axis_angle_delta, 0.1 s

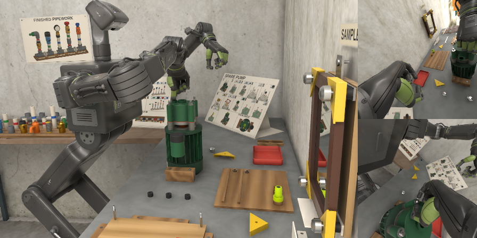R 289 38 259, 0 0 -100, -26 96 0, 8, tips 17 31 106, 18 63 108, 6 44 74, -10 40 66, -21 39 59. L 371 297 338, 0 -26 -97, -82 55 -15, 9, tips 18 -30 106, 18 -64 108, 6 -44 74, -10 -40 66, -22 -39 60. Base. Camera 724 -1033 487, -36 90 -25, 93 36 -5

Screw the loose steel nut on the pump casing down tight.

right position: 0.0 0.2 -0.1; rotation: 0.00 0.00 1.00 22.5; gripper: 0.8; thumb: 0.0 0.0 0.1; index: 0.0 0.0 0.0; middle: 0.0 0.0 0.0; ring: 0.0 0.1 0.0; little: 0.0 0.0 -0.1
left position: 0.0 0.0 0.0; gripper: 0.9; thumb: 0.0 0.0 0.0; index: 0.0 0.0 0.0; middle: 0.0 0.0 0.0; ring: 0.0 0.0 0.0; little: 0.0 0.0 0.0
base: 0.0 0.0 0.0
